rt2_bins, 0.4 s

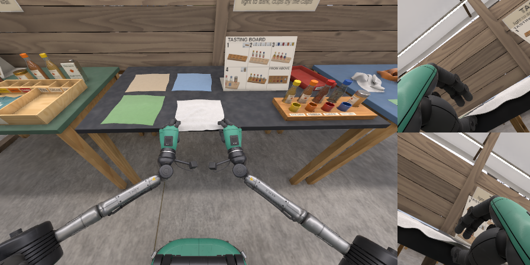R 591 -103 15, 89 19 -42, 42 -1 91, 19, tips 15 29 125, 24 62 125, 6 63 125, -10 40 66, -21 40 59. L 590 99 17, 91 -4 -41, -41 0 -91, 20, tips 16 -27 124, 23 -63 126, 6 -62 125, -10 -41 66, -21 -39 60. Base. Head 0 38. Camera 153 0 448, 68 0 -73, 0 -100 0

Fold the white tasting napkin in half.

0 127 128 125 128 128 128 245 128 133 128 128 123 128 128 123 128 128 128 128 128 128 128 128 128 125 128 128 128 239 128 124 128 128 134 128 128 133 128 128 128 128 128 128 128 128 128 128 128 128
